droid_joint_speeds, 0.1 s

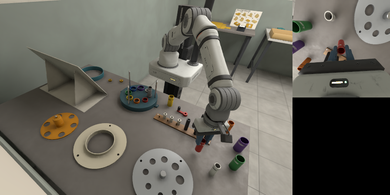R joints -42 54 65 0 61 -2, 574 459 89, 0 0 -100, 69 -73 0, 25. Torso joints 485. Base. Camera 989 458 578, -64 -44 -63, -60 80 5

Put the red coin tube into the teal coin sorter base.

[0.16, -0.51, 0.79, -0.03, -0.26, -0.50, 1.00, -0.001, 0.000, 0.000, 0.00]
